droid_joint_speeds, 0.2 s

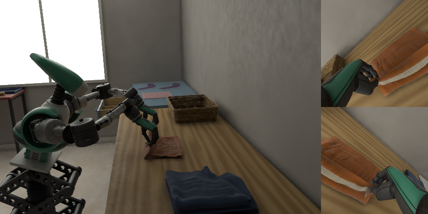R joints 119 46 -89 114 64 -83 73, 581 -115 864, 0 -1 -100, 100 -7 0, 0, tips 17 45 122, 22 59 126, 4 55 124, -13 51 121, -28 53 109. L joints 121 49 -92 111 68 -76 62, 593 127 865, -1 1 -100, -100 6 1, 0, tips 16 -44 121, 22 -60 125, 4 -60 125, -12 -54 122, -28 -56 109. Torso joints 100. Base. Camera 552 -1540 1393, 6 97 -24, 100 -7 -4

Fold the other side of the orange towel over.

[0.04, -0.11, -0.13, -0.30, 0.01, 0.18, -0.13, 1.00, 0.000, 0.000, 0.000, 0.000, 0.000, 0.000, 0.000, 0.000, 0.000, 0.000, 0.000, 0.000, 0.000, 0.000, 0.000, -0.07, -0.18, -0.01, -0.33, -0.03, 0.10, -0.13, 1.00, 0.000, 0.000, 0.000, 0.000, 0.000, 0.000, 0.000, 0.000, 0.000, 0.000, 0.000, 0.000, 0.000, 0.000, 0.000, -0.001, 0.000, 0.000, 0.00]
